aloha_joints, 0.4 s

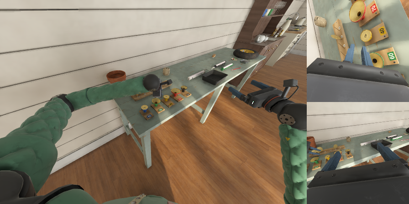R joints 4 35 17 143 -132 57 -3, 629 -354 264, 93 35 -7, 36 -92 18, 110. L joints 65 40 -69 126 -142 82 -9, 730 49 110, 65 -21 -73, -76 -13 -64, 22. Torso joints 600. Camera 142 11 545, 73 11 -67, 15 -99 0
[1.130, 0.705, -1.210, 2.194, -2.471, 1.438, -0.160, 0.20, 0.075, 0.614, 0.296, 2.492, -2.310, 0.994, -0.053, 1.00, 0.600]

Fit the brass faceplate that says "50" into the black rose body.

[1.037, 0.782, -1.086, 2.231, -2.469, 1.478, 0.196, 0.20, 0.074, 0.614, 0.295, 2.491, -2.309, 0.993, -0.054, 1.00, 0.600]
